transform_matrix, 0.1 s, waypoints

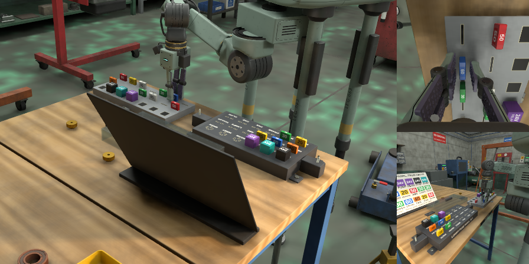R 485 -28 905, 0 0 -100, 93 36 0, 21. Base. Camera 1104 1175 1487, -45 -76 -47, -87 49 5
matrix: -0.362 0.932 0.004 0.485 0.932 0.362 0.001 -0.028 0.000 0.004 -1.000 0.905; gripper: 0.021
base: 0.000 0.000 0.000

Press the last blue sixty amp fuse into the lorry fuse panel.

matrix: -0.364 0.932 -0.002 0.484 0.932 0.364 -0.002 -0.028 -0.001 -0.002 -1.000 0.905; gripper: 0.000
